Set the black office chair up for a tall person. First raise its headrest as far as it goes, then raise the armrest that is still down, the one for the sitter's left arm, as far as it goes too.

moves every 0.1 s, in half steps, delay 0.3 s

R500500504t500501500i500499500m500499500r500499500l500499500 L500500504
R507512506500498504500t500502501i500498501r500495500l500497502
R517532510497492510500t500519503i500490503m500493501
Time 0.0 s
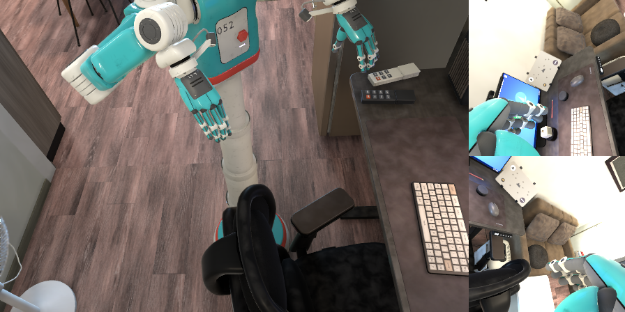C553 R478615353500600500561500421063t510492581i514569582m503570583r492570580l481569568e423608379 L541624396500600500439500579064t510508581i514431582m503430583r492430580l481431568e555607455

R529556514498486516500t500504500i500496500m500496500
R539576517498482522500t501521501i500489502m500495501
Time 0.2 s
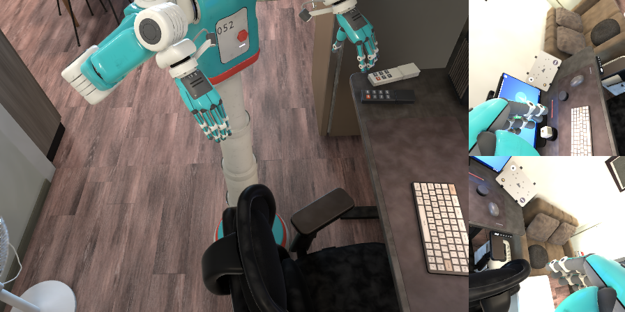C553 R479616353499600500562501421063t510493582i514568582m503569583r492568580l481567568e424608379 L541624396500600500439500579064t510508581i514431582m503430583r492430580l481431568e555607455

R542586518496480527500t503537491i499480500m500491500
R542590518496480527500t500493499i500503499m500500499
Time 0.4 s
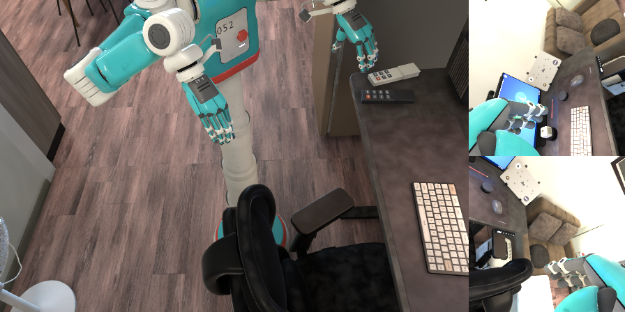C553 R481621354494600499565503424050t510503584i514562584m503565583r492565580l481566569e425610378 L541624396500600500439500579064t510508581i514431582m503430583r492430580l481431568e555607455

R539590517495480526500m500503499 L500498506
R534592516497480525500
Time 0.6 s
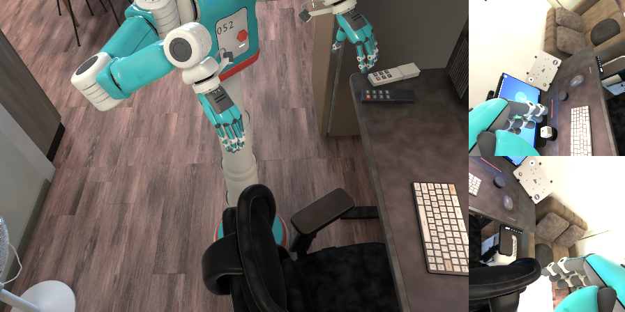C553 R485630355484599497570509429032t511517583i514555585m503562584r492565580l481566569e429612377 L541624396500600500439500579064t510508581i514431582m503430583r492430580l481431568e555607455

R529592514498480527500
R527594513496480527500
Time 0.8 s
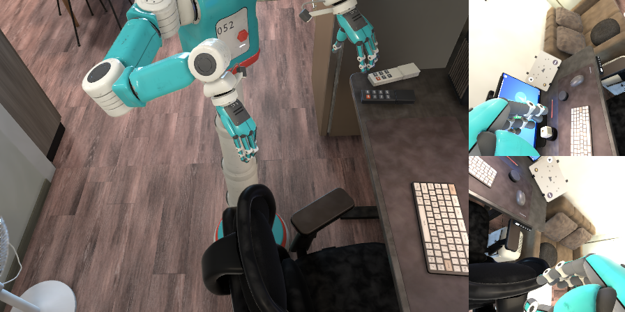C553 R489640357475597494573515434042t510509584i514559584m503563583r492565580l481566569e433615376 L542624396500600500439500579064t510508581i514431582m503430583r492430580l481431568e555607455

R522596511495480526500i500501500
R514598507497480525500
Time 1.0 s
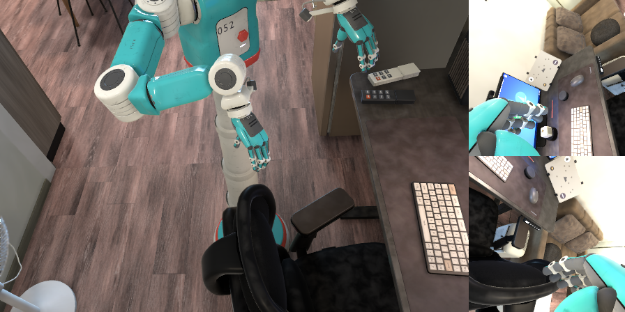C553 R492649358467594491576522439056t510499583i514564583m503565583r492565580l481566569e437619376 L542624396500600500439500579064t510508581i514431582m503430583r492430580l481431568e555607455

R501586504496482523500
R489570500497486520500
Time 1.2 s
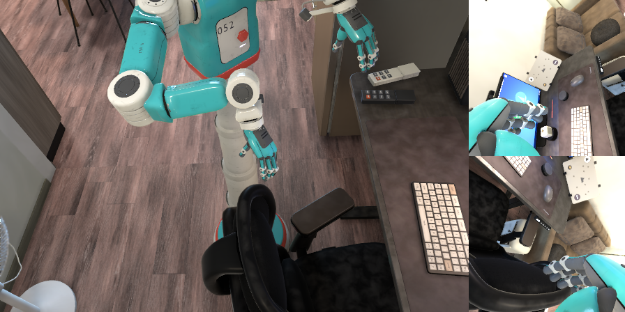C553 R495659358458590487578528444057t510497582i514564583m503565583r492565580l481566569e441623376 L542624396500600500439500579064t510508581i514431582m503430583r492430580l481431568e555607455

R487544499499490513500
R490518502
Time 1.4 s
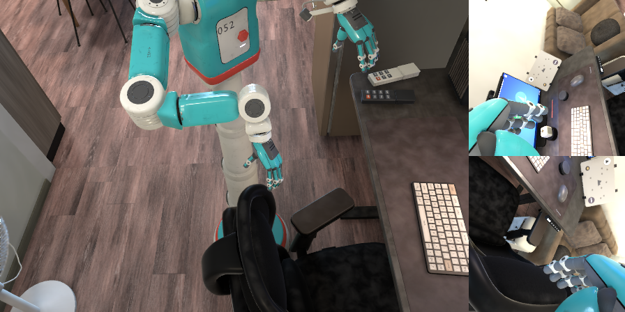C553 R495669358452586483579534449058t510497582i514565583m503565583r492565580l481566569e444626377 L542624396500600500439500579064t510508581i514431582m503430583r492430580l481431568e555607455

hold
R499498503
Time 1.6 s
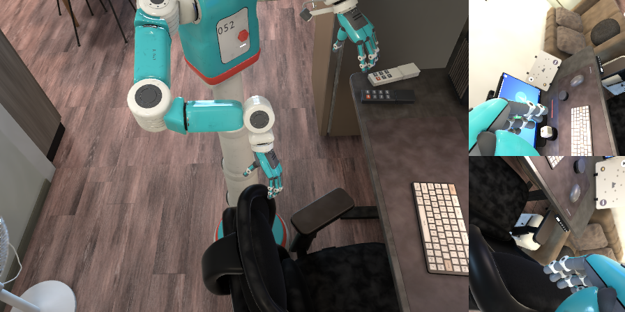C553 R494674358448583480579538452058t510497582i514565583m503565583r492565580l481566569e445628377 L542624396500600500439500579064t510508581i514431582m503430583r492430580l481431568e555607455

hold
hold
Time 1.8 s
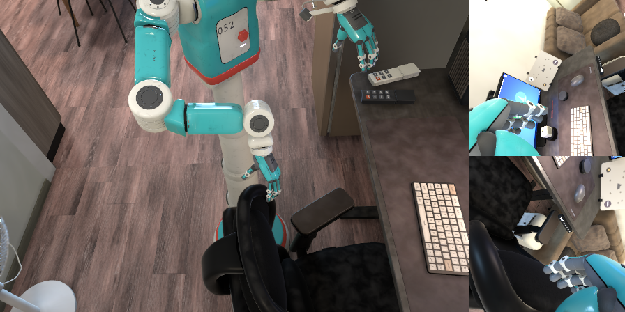C553 R494675358448583480579539453058t510497582i514565583m503565583r492565580l481566569e445628377 L542624396500600500439500579064t510508581i514431582m503430583r492430580l481431568e555607455

hold
hold
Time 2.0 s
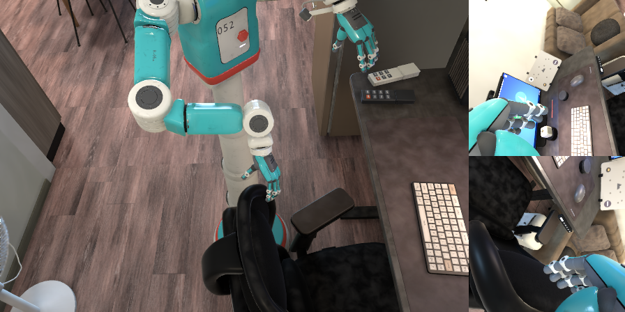C553 R494675358448583480579539453058t510497582i514565583m503565583r492565580l481566569e445628377 L542624396500600500439500579064t510508581i514431582m503430583r492430580l481431568e555607455

R498498505
R496496506
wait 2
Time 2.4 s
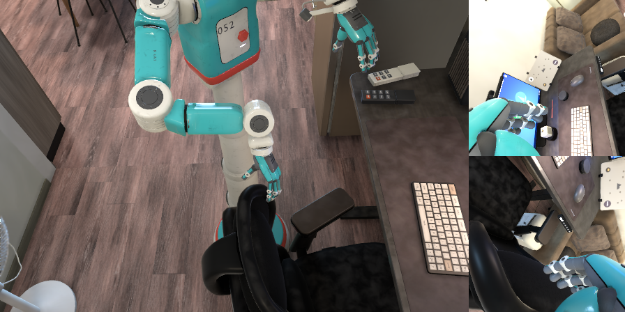C553 R494675358448583480579539453058t510497582i514565583m503565583r492565580l481566569e445628377 L542624396500600500439500579064t510508581i514431582m503430583r492430580l481431568e555607455

R497502503i500499500m500499500r500499500l500499500 L499500503t500499500i500501500m500501500r500501500l500501500
R488516503t500504500i500495500m500495500r500495500l500496502 L498506505501504497500t500494502i500503501m500502500r500503500l500502501
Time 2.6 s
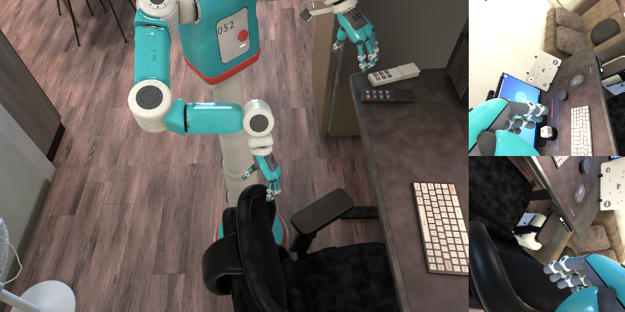C553 R494674358448583480579539453058t510497582i514565583m503565583r492565580l481566569e445628377 L542624396500600500439500579064t510508581i514431582m503430583r492430580l481431568e555607455

R479532502l500497501 L497514510504510494500t501473502i500514503m500509500r500503500
R473538498t500504500i500496500m500495500r500495500l500494502 L497524514508518488500t500499500i500502500m500502500
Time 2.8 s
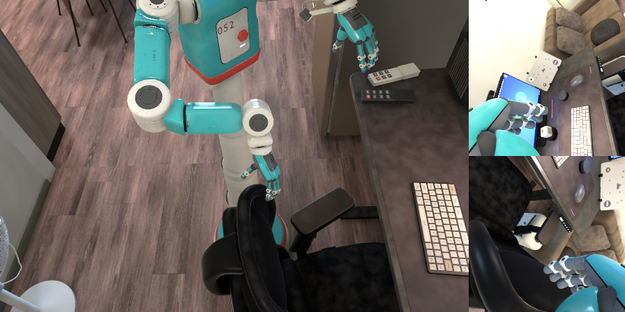C553 R493674358448583480579539453058t510497582i514565583m503565583r492565580l481565569e445628377 L542624396500600500439500579064t510508581i514431582m503430583r492430580l481431568e555607455

R473538496t500504500i500496500m500495500r500495500 L497534519511524485500l500501501
R479530495i500496500m500495500r500495500l500496501 L495542521514528481500
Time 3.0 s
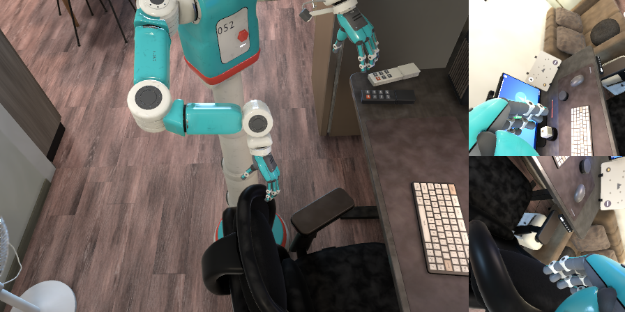C553 R492677358448583480579539452053t510499582i514562583m503562583r492562580l481563570e443629377 L542625396501600501440500580062t510504582i514433583m503432583r492432580l481433568e555607455

R487520499t500504500i500496500m500495500r500495500l500497500 L494544522516530481500m500499500
Rt500503500i500496500m500495500r500495500l500499499 L496546523516530481500i500499500
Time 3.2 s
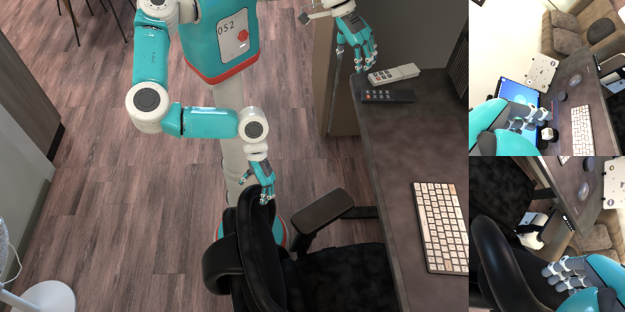C553 R490681357448583480579539453048t510502582i514560583m503559583r492560580l482559572e441630378 L542627397506600504446500584049t510496584i514438584m503435583r492433580l481433569e556609456

R496502501t500503500i500496500m500495500r500495500l500500499 L496548523514532481500
Rt500503500i500495500m500495500r500495500l499506499 L496548523513532480500
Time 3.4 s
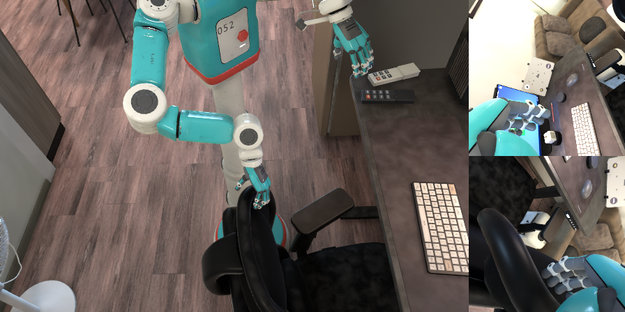C553 R488684357448583480579539452043t510504582i514557583m503556583r492556580l482555573e441631378 L541632400513599509455498589060t510504582i514434583m503433583r492433580l481434569e556610458

R497498503t500504500i500495500m500495500r500495500 L494546524515532479500
Rt500504500i500495500m500495500r500495500 L494546524516530481500
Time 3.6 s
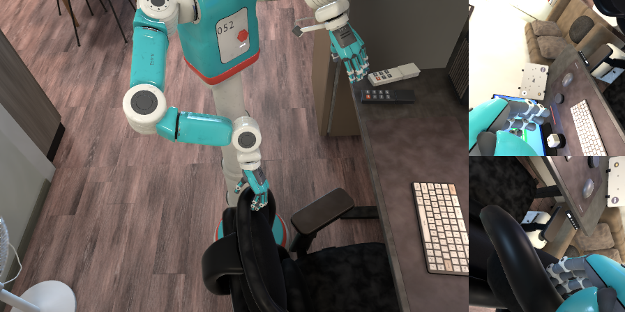C553 R487685356448583480579539453038t510506582i514554583m503553583r492553580l483553573e440631378 L541637402521597512465496594061t510505582i514434583m503433583r492433580l481434569e557612459

Rt500504500i500495500m500495500r500499500 L494546524516530481500
Rt500505500i500494500m500495500 L494546524515532479500
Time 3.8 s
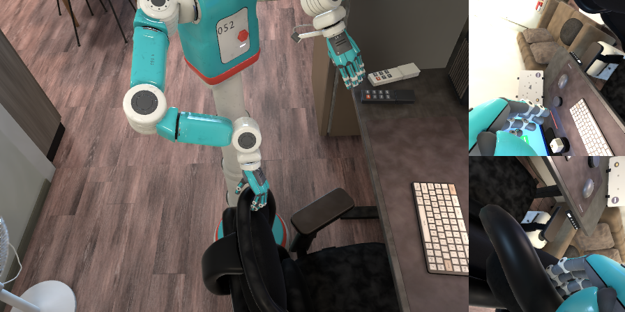C553 R487685356448583480579539453033t510507582i514552583m503550583r492550580l482555573e440631378 L541642404530594514476493597061t510505582i514434583m503433583r492433580l481434569e557614460

Rt500505500i500499500m500500499 L494546524515532479500
Rt500505500m500501500 L494548524514532481500
